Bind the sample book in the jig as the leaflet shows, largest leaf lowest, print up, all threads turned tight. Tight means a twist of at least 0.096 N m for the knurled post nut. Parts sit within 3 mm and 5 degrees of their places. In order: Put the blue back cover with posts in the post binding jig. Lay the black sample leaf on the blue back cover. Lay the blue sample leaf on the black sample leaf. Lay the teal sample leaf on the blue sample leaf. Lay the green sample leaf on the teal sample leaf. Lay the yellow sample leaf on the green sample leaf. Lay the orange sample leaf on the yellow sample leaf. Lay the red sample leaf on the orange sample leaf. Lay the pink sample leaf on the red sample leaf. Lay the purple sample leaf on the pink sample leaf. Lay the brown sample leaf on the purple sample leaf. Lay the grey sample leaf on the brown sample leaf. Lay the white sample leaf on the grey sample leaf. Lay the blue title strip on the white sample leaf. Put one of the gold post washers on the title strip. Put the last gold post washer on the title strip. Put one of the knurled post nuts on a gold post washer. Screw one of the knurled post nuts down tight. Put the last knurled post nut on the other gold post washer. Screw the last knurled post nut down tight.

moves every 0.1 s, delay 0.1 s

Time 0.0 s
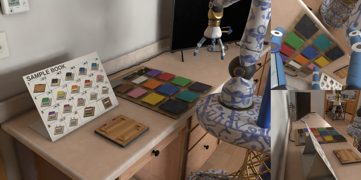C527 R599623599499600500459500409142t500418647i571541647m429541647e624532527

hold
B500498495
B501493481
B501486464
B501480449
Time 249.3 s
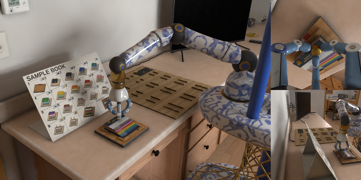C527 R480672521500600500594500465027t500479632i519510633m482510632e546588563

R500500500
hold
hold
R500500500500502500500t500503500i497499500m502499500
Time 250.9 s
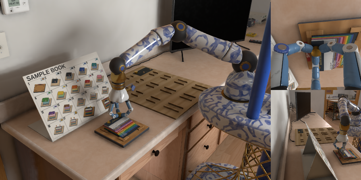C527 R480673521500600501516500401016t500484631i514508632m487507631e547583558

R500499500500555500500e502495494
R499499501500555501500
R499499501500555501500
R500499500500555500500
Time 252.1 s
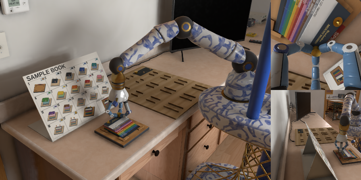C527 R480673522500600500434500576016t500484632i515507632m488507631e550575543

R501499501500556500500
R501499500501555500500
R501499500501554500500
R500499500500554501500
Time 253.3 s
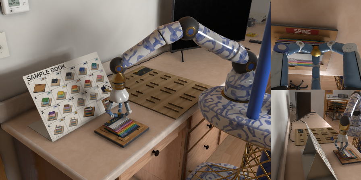C527 R480673521500600500591500542016t500484632i515507632m488507632e552573531

R500499501500492500500t500500499i499500500m501500500
R500499501500484500500t500499500i501500500m499501500
R500498500500475500500t500499500i502500500
R500498500500463500500t500498500i502500499m499501499
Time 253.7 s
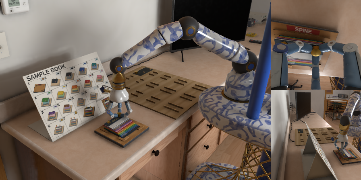C527 R480673521500600500582500557019t500482632i516508633m486507633e551573533

R500499500500453500500t500497499i502501499m499502499
R500499500500449499500t500497499i503501499m498502499
R500499500500448499500t500499500i502501500
R499500500499448500500m497501500
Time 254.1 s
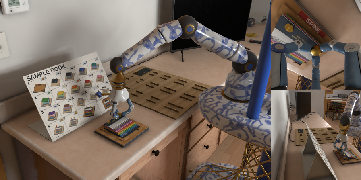C527 R480673521500600501534499594024t500479631i518509632m484509632e551573536

R500500500499448500500t500500501m498501501
R500499500500449500500i500501501
R500499500500448499500m499501501
R500500500500448499500e497505515
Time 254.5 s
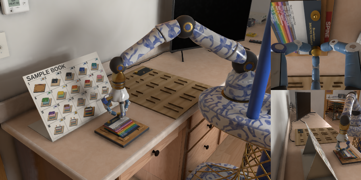C527 R480672521500600500450500586027t500479632i519510633m482510632e550574542

R500500500500448500500
R500500500500448500500
R500500500500448500500
R500500500500448499500
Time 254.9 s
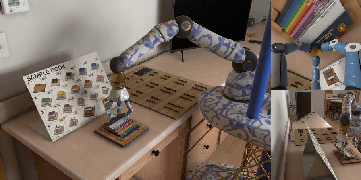C527 R480672521500600501406500535027t500479632i519510633m481511632e549576547

R500500500500449499500
R500499500500449500500
R500499500500448500500
R500500500500449499500e497510513
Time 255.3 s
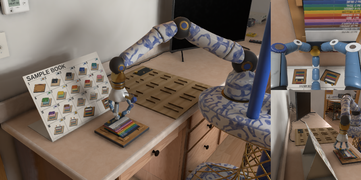C527 R480672521500600500409500458027t500479632i519510633m481511632e548578551

R500500500500449499500
R500500501500448500500
R500500500500448500500
R500500499500448500500
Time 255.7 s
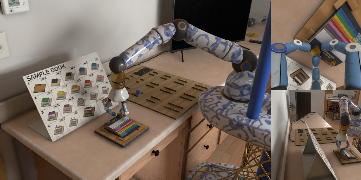C527 R480672522500600500465500406027t500479632i519510633m481511633e548581556

R500500500500449500500
R501499500500448500500
R501499500500448500500
R500500500500448500500e497511509
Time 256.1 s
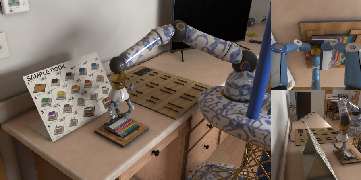C527 R480672521500600500551500414027t500479632i519510633m481511633e547585561

R500500500500448500500
R500500500500448500500
R500500500500452500500
R500500500500470500500
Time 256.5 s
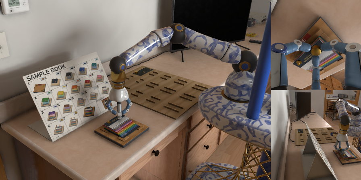C527 R480672521500600500594500466027t500479632i519510633m481511633e546588563

R500500500500490500500
hold
hold
R500500500500503500500t500505500i495498499m504498500
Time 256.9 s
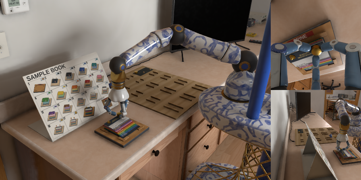C527 R480672521500600500600500492027t500479632i519510633m481511633e546589564

R500499500500505500500
R500500500500507500500i495498500m504497500
R501500500500511500500t500501500i500501500m504497500
R501500499500520500500t500498500i501500500m504497500
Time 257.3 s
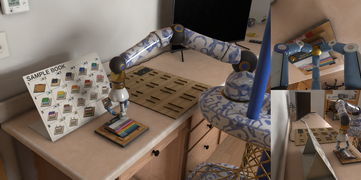C527 R480673521500600500599500485020t500483633i516509633m485509633e546589563

R501501499500530500500t500502498i495497496m504498497e500498498
R500501500500541500500t500506496i490494493m507496494
R500501500500550500500t500510494i486492491m510494492
R500500500500553500500
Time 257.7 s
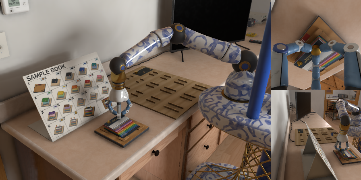C527 R480673521500600500577500436017t500483632i515508632m488507632e546586561

R500499500500555500500
R499499500500555500500i489493493
R499499500500555500500i489492493e501495493
R499499500500554500500
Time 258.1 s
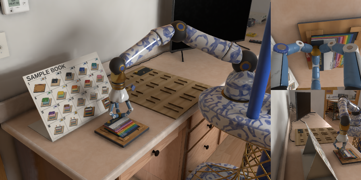C527 R480673521500600500516500401016t500483632i515509632m487507632e547583558

R500500501500555500500
R500500501500555501500
R500500501500555501500
R500500501500554500500
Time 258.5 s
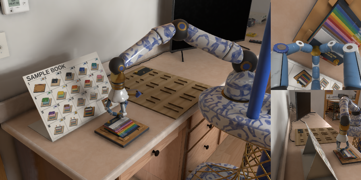C527 R479673521500600500430500429016t500483632i515508632m487507632e548580553

R500500501500554500500
R500500501500556500500e502495491
R501500501500554500500
R501500501501554500500
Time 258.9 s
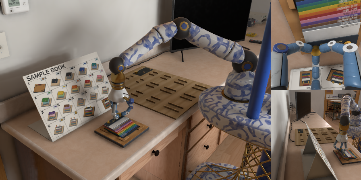C527 R479673522500600500400500494016t500483632i515509632m487507632e548578550

R501500501501555501500
R500499500500555501500
R501499500500554500500
R501499500501555500500i490491493m509494493
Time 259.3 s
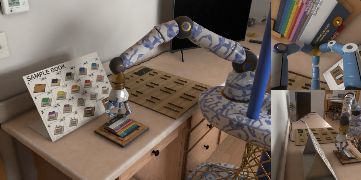C527 R480673522500600500435500576016t500483631i515508632m488507632e550575543

R501499500501555501500e502497490
R501500500500554501500
R501500501500554500500
R500499500501556500500
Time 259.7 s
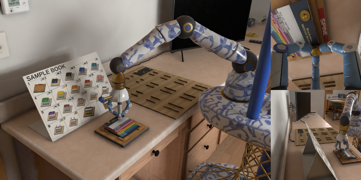C527 R480673522500600500512500599016t500483631i515507632m488507631e551574538

R500499500501555500500
R500499500500555501500
R500500500500551501500
R500500500501531500500
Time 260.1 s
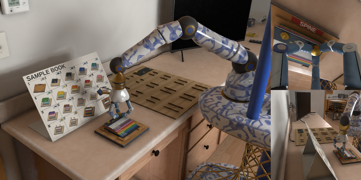C527 R480673521500600500575500566016t500483632i515507632m488507631e551573533

R500499500501511499500
Rt500507496i490493493m507496495
R500499501500500500500t500506497i492494495m505497497
Rt500504498i494495496m504497497
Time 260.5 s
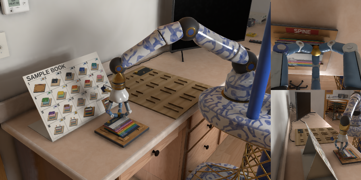C527 R480673521500600500591500542016t500483632i515507632m488507631e552574531

R500499501500497500500t500502499i498498499m502499499
R500499500500492500500t500499500i501500500m500500499
R500499500500484500500i501500500m500500499
R500499500500475500500t500498499i502500499m499501499
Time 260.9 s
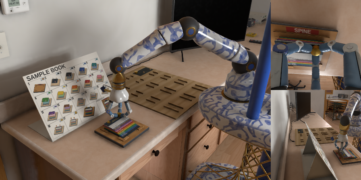C527 R480673521500600500587500550019t500482632i516508633m486507632e552573532

R500499500500463500500t500498499i502501499m499501499
R500499500500453499500t500497500i503501500m498502500
R500499500500449499500t500499500i502501500
R499500500499448499500
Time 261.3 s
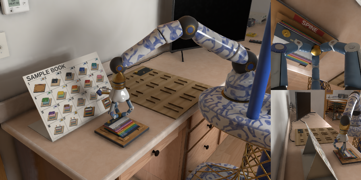C527 R480673521500600501552499585023t500479631i518509632m484508631e551573534

R500499500499449500500i500501500m498501500e497502517
R500499500500449500500t500499501m498501501
R500499500500449500500
R500500500500448499500i500501500m499501501
